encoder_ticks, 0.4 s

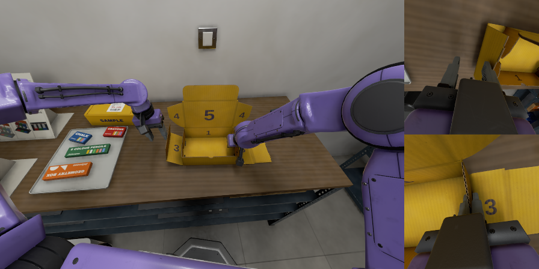R joints 136 -6 20 105 -78 -16 88, 564 -87 23, 48 7 -87, 17 -99 2, 7. L joints 140 44 33 106 -34 -71 64, 498 235 109, 2 -14 -99, 15 -98 14, 49. Torso joints 718. Base. Head 7 49. Camera 127 9 580, 65 8 -76, 12 -99 0
3598,1984,2276,3248,1165,1868,3044,7,3640,2545,2418,3252,1663,1235,2773,49,718,0,0,2048,2127,2609

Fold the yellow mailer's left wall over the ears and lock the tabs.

3599,1984,2275,3248,1163,1871,3046,6,3619,2576,2438,3254,1677,1275,2737,55,718,0,0,2048,2127,2609
